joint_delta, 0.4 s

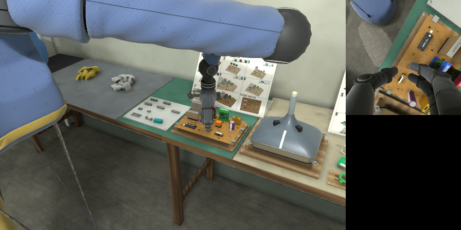R joints 74 43 -98 100 -72 -15 109, 703 -246 851, 0 1 -100, 80 60 0, 25, tips 0 -25 176, 15 23 178, -15 23 178. Torso joints 866. Base. Camera -98 -829 1520, 60 60 -53, 67 -74 -6

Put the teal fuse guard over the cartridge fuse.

R502444488516499478613500t500500500i500499500m500500500 B500500500
